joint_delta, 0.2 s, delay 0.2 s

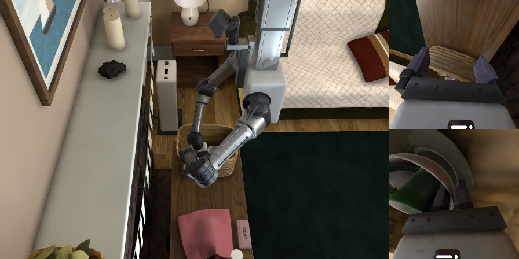R joints 35 14 -98 73 58 -65 -17, 274 -27 533, -31 2 -95, 95 -6 -31, 23. L joints 77 47 -126 114 -101 61 -25, 315 247 736, -32 2 -95, 94 -7 -32, 94. Torso joints 325. Base. Camera 358 1365 2383, -1 -66 -75, -100 2 0

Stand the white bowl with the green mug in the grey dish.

R508508503521501489508500 B500500500
